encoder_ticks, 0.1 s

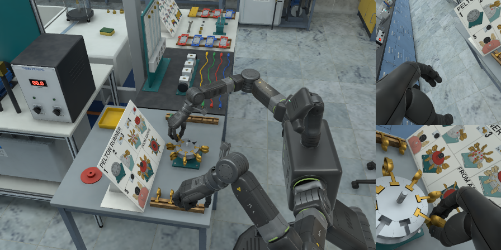R joints 102 58 -92 93 100 -49 -7, 572 -232 82, 5 10 -99, 75 65 10, 8, tips 15 33 124, 25 55 126, 6 56 125, -10 43 56, -22 42 51. L joints 152 63 -102 102 99 -92 38, 439 323 340, 0 0 -100, -100 0 0, 62, tips 15 -8 124, 24 -85 126, 7 -85 125, -10 -40 66, -21 -39 59. Torso joints 216. Base. Camera 375 935 1210, 9 -74 -66, -99 -11 -2
3204,2706,997,3109,3187,1490,1964,8,15,33,124,25,55,126,6,56,125,-10,43,56,-22,42,51,3776,2769,885,3207,3170,1000,2478,62,15,-8,124,24,-85,126,7,-85,125,-10,-40,66,-21,-39,59,216,0,0,2048

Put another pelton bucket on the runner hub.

3232,2702,999,3106,3197,1465,1974,11,15,31,124,24,57,126,6,58,125,-10,42,56,-21,42,51,3776,2770,885,3208,3170,1001,2478,62,15,-8,124,24,-85,126,7,-85,125,-10,-40,66,-22,-39,59,216,0,0,2048
